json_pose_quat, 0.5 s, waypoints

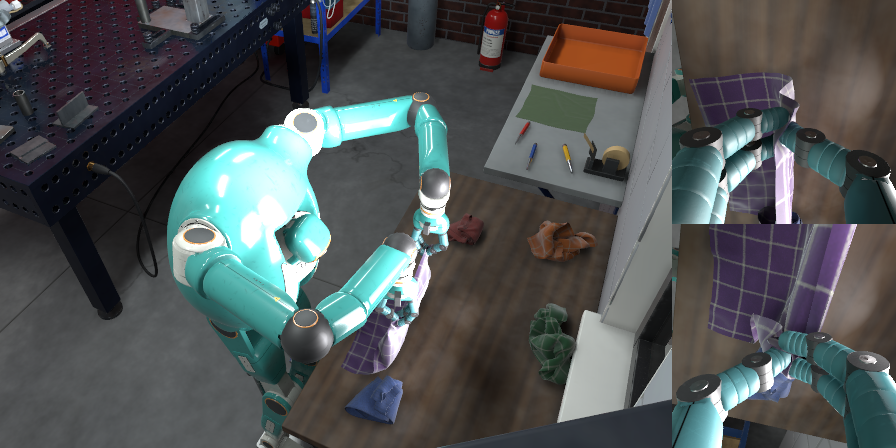R 397 -49 956, 0 0 -100, 94 34 1, 0, tips 0 -4 142, 12 4 144, -12 9 145. L 397 185 953, 0 1 -100, 100 -1 0, 0, tips 0 4 142, 12 -4 144, -12 -5 145. Base. Camera 658 -836 2078, -33 63 -70, 91 42 -4
{"right": {"position": [0.397, -0.049, 0.956], "rotation": [0.001, 0.573, 0.820, 0.003], "gripper": 0.000, "thumb": [0.000, -0.004, 0.142], "index": [0.012, 0.004, 0.144], "middle": [-0.012, 0.009, 0.145]}, "left": {"position": [0.397, 0.185, 0.953], "rotation": [0.005, -0.711, -0.703, -0.002], "gripper": 0.000, "thumb": [0.000, 0.004, 0.142], "index": [0.012, -0.004, 0.144], "middle": [-0.012, -0.005, 0.145]}, "base": [0.000, 0.000, 0.000]}

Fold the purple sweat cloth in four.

{"right": {"position": [0.448, -0.052, 0.906], "rotation": [0.003, 0.575, 0.818, 0.002], "thumb": [0.000, 0.010, 0.133], "index": [0.012, -0.006, 0.139], "middle": [-0.012, -0.008, 0.138]}, "left": {"position": [0.447, 0.186, 0.904], "rotation": [0.003, -0.710, -0.704, -0.003], "thumb": [0.000, -0.012, 0.133], "index": [0.012, 0.007, 0.138], "middle": [-0.012, 0.008, 0.137]}}
